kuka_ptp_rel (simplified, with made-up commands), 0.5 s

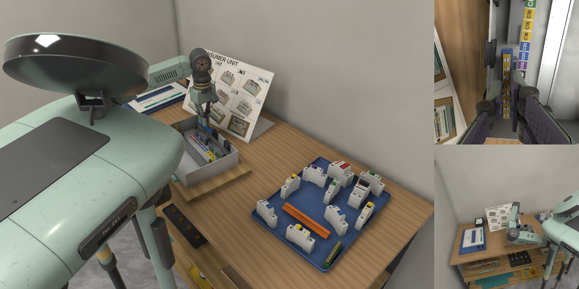R joints -68 107 69 108 67 103 65, 648 74 136, 0 0 -100, -93 37 0, 7. Torso joints 571. Base. Camera -183 -508 829, 65 42 -63, 51 -86 -4

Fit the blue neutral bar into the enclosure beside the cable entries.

PTP_REL {A1 -2.02, A2 -2.84, A3 2.41, A4 0.69, A5 3.37, A6 -1.24, A7 6.32}
GRIP(5.0)
